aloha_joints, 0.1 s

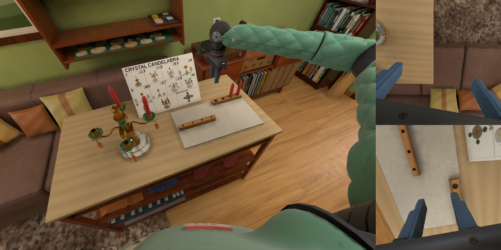R joints 88 49 -91 102 -92 89 -48, 787 -296 245, -1 2 -100, 98 20 -1, 40. L joints 21 110 -8 109 114 -95 16, 538 597 556, 0 0 -100, 0 100 0, 110. Torso joints 743. Base. Head -9 50. Camera 137 -68 702, 63 -8 -78, -16 -99 -4
[0.362, 1.915, -0.143, 1.908, 1.988, -1.665, 0.276, 1.00, 1.537, 0.863, -1.582, 1.787, -1.611, 1.557, -0.845, 0.36, 0.743, 0.000, 0.000, 0.000, -0.163, 0.875]

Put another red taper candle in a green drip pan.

[0.382, 1.912, -0.170, 1.912, 1.981, -1.658, 0.275, 1.00, 1.517, 0.899, -1.594, 1.722, -1.633, 1.534, -0.935, 0.36, 0.750, 0.000, 0.000, 0.000, -0.163, 0.875]
